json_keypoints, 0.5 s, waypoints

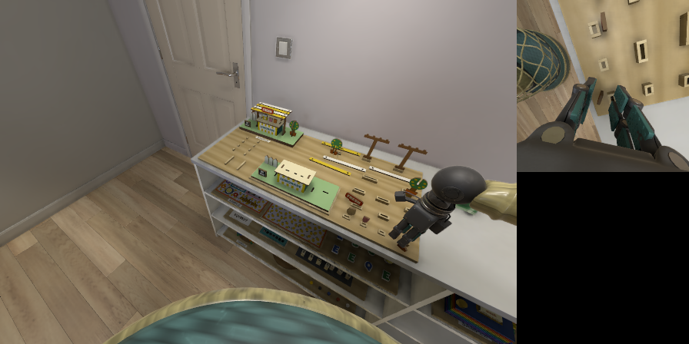R 496 -388 68, 0 0 -100, 57 -82 0, 34. Base. Head 9 44. Camera 131 11 629, 71 11 -69, 15 -99 0
{"arm": {"points": [495.7, -388.5, 188.4, 481.0, -366.1, 68.4, 511.4, -410.4, 68.4]}, "base": [0.0, 0.0, 0.000], "head": [0.151, 0.768]}

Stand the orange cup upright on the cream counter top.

{"arm": {"points": [495.5, -388.4, 184.4, 480.9, -365.9, 64.4, 511.0, -410.5, 64.4]}, "head": [0.153, 0.768]}
